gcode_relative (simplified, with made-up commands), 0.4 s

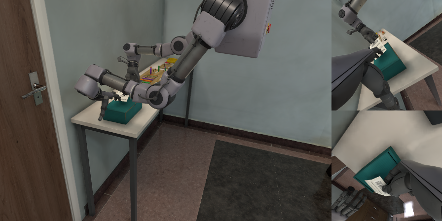R 567 -40 144, -39 89 -24, 5 -23 -97, 0, tips 15 42 124, 21 53 125, 5 52 125, -12 42 56, -28 39 51. L 526 176 97, 1 -17 -99, -14 98 -17, 96, tips 15 37 107, 29 -132 104, 5 -133 105, -19 -133 102, -45 -125 82. Base. Camera -133 966 624, 37 -81 -45, -90 -44 5

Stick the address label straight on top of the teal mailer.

T1 G91 G1 X-1.3 Y1.6 Z-11.7 A-5.1 B-0.9 C-0.3 S0.0
T2 G91 G1 X0.0 Y-6.1 Z-7.5
